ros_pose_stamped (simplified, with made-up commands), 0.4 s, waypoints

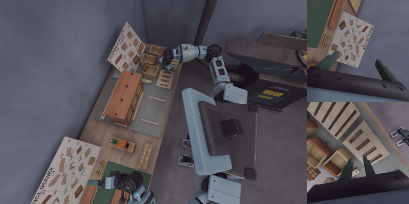R 484 -489 138, 12 -4 -99, -86 49 -12, 30. L 598 382 342, 84 28 -46, 43 15 89, 110. Base. Camera 338 213 1182, 13 -36 -92, -96 -28 -3
right_pose: {position: {x: 0.4844, y: -0.4894, z: 0.1384}, orientation: {x: -0.504, y: 0.862, z: -0.049, w: 0.040}}
right_gripper: {position: 0.0304}
left_pose: {position: {x: 0.5977, y: 0.3823, z: 0.3422}, orientation: {x: 0.497, y: 0.695, z: 0.421, w: 0.304}}
left_gripper: {position: 0.1098}
base: {forward: 0.0000, left: 0.0000, turn_left: 0.000}

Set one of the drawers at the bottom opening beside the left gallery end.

right_pose: {position: {x: 0.4842, y: -0.5091, z: 0.1358}, orientation: {x: -0.485, y: 0.875, z: 0.001, w: 0.000}}
left_pose: {position: {x: 0.5976, y: 0.3823, z: 0.3422}, orientation: {x: 0.497, y: 0.695, z: 0.421, w: 0.304}}
base: {forward: -0.0001, left: -0.0001, turn_left: 0.000}
